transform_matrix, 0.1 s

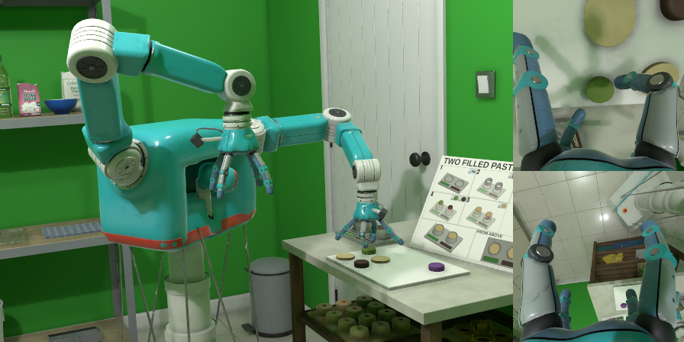R 353 -226 304, 0 0 -100, 0 100 0, 126, tips 0 -73 123, 72 0 123, 0 72 123, -72 0 123. L 393 359 38, 1 1 -100, 10 -99 0, 55, tips 0 34 116, 93 0 111, 0 -35 116, -96 0 109. Base. Camera 1106 -1320 531, -54 83 -14, 84 54 -5
right matrix: -1.000 0.000 -0.001 0.353 0.000 1.000 0.000 -0.226 0.001 0.000 -1.000 0.304; gripper: 0.126; thumb: 0.000 -0.073 0.123; index: 0.072 0.000 0.123; middle: 0.000 0.072 0.123; ring: -0.072 0.000 0.123
left matrix: 0.995 0.101 0.009 0.393 0.101 -0.995 0.006 0.359 0.010 -0.005 -1.000 0.038; gripper: 0.055; thumb: 0.000 0.034 0.116; index: 0.093 0.000 0.111; middle: 0.000 -0.035 0.116; ring: -0.096 0.000 0.109
base: 0.000 0.000 0.000

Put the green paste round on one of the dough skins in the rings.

left matrix: 0.995 0.101 0.010 0.392 0.101 -0.995 0.005 0.359 0.010 -0.004 -1.000 0.024; gripper: 0.050; thumb: 0.000 0.031 0.114; index: 0.096 0.000 0.108; middle: 0.000 -0.030 0.115; ring: -0.095 0.000 0.109
